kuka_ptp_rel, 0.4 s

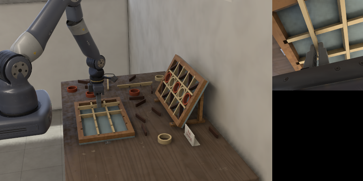R joints -33 55 100 1 26 32, 393 220 37, -1 0 -100, 0 -100 0, 7. Torso joints 587. Base. Camera 258 -1248 755, 20 89 -41, 97 -22 -2

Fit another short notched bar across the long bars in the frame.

PTP_REL {A1 0.11, A2 1.01, A3 -0.24, A4 0.00, A5 -0.76, A6 -0.11}
GRIP(0.2)
